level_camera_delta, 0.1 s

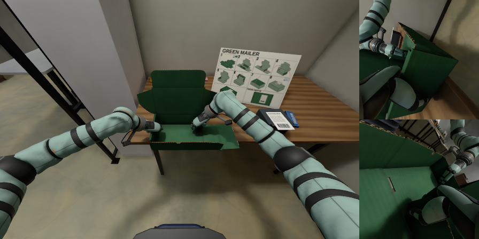R 90 484 379, -1 98 18, -96 4 -29, 0, tips 21 35 103, 17 43 104, 5 37 101. L -117 474 359, -7 90 43, -99 -2 -12, 4, tips 12 -26 103, 18 -42 105, 4 -44 103. Base. Head 0 34. Camera 1279, 0 73 68, 100 0 0

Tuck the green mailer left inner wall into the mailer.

R501508500499500500500t498533479i499477486m499498499 L498516502500499501496t502487496i499511495m499502500 B500500500
